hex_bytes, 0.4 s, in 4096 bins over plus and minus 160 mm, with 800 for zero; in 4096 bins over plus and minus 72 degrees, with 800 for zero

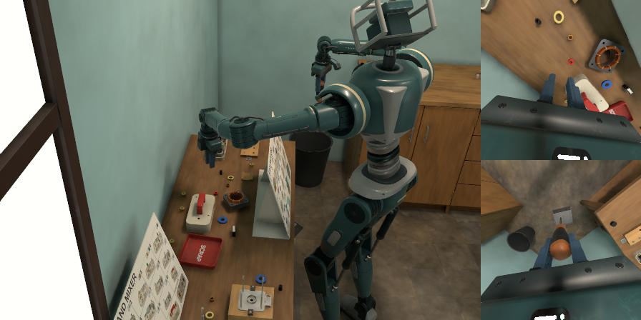R 385 1046 2128, 1 100 0, -57 1 -82, 30. L -97 1136 1637, 0 100 1, 50 1 -87, 22. Base. Camera 1275, 1 56 83, 100 -2 0

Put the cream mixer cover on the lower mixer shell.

800800800800800800FFF5CEA827D28057FA58F9BA800800800
